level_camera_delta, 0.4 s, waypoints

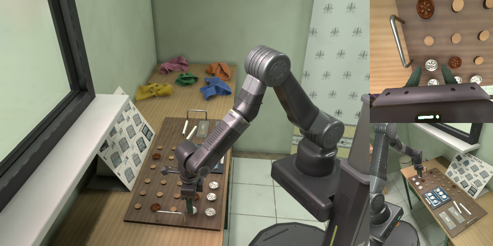R -18 883 848, 0 100 0, 17 0 99, 52. Base. Camera 938, -3 53 84, 100 5 0

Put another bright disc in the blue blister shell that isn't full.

R500522500500500500500 B500500500
